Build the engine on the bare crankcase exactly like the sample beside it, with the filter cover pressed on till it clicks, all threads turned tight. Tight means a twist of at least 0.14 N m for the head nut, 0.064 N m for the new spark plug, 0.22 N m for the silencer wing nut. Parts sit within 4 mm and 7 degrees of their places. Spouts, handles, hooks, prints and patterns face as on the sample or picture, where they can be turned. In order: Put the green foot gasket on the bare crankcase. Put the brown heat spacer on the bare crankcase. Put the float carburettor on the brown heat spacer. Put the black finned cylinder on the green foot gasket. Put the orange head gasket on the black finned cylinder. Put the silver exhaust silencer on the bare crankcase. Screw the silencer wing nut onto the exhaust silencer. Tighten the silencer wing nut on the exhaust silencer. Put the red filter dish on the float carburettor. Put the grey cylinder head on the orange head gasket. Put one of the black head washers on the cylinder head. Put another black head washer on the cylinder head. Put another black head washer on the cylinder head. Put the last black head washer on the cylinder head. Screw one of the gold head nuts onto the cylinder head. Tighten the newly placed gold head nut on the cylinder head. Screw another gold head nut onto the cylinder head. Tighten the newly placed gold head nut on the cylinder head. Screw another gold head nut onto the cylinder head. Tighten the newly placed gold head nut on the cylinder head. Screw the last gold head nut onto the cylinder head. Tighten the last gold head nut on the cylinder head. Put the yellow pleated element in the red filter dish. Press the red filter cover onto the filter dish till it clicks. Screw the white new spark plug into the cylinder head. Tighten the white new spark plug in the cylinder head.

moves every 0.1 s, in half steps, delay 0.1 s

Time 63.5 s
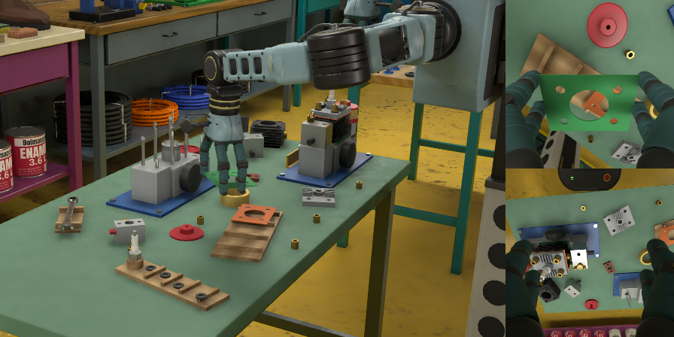C519 R561582697500600500449500414112t519434631i519566631m481566631r481434631e590539767 L488630624499600500453500588095t519555631i519443631m481444631r481555632e535560565

L446436619500370500500e414482593
L446442619500370500500e422474603
L446446619500370500500e431476605
L446450619501370502500
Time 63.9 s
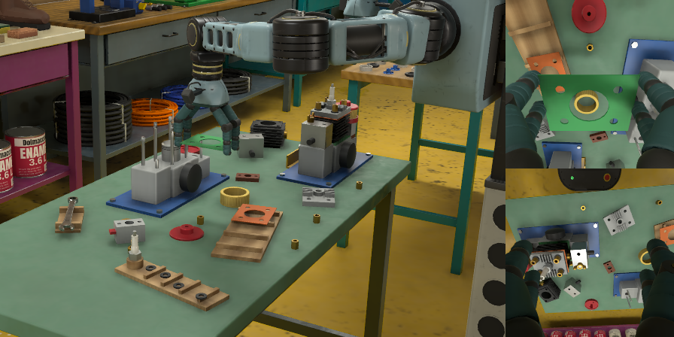C519 R561582697500600500449500414112t519434631i519566631m481566631r481434631e590539766 L477618646500600500403501524095t519555631i519443631m481444631r481555632e517556585

L446454619500370503500
L447464616500370503500
L448476615501372502500
L453498604501384502500
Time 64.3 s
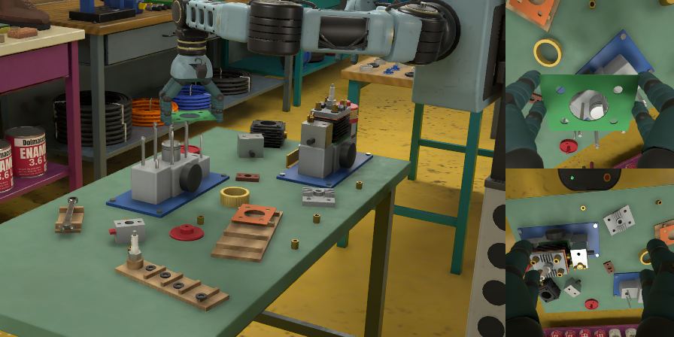C519 R561582697500600500449500414112t519434631i519566631m481566631r481434631e590539766 L469612664500600499409500459095t519555631i519444631m481444631r481555632e511554600

L461522588501402502500
L474538562500430503500
L486542535500458503500
L493532515
